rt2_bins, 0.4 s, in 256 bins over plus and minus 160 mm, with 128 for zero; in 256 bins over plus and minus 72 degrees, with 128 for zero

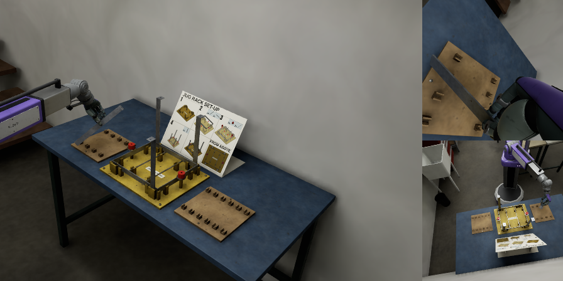R 625 423 149, 44 -38 -82, 14 93 -35, 0, tips 16 42 122, 21 58 122, 4 53 123, -12 54 119, -27 54 107. Base. Camera 181 -1306 1105, 46 73 -50, 87 -49 9

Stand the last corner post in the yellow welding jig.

0 127 89 151 119 105 113 255 127 128 128 128 128 128 128 128 128 128 128 128 128 128 128 128 128 128
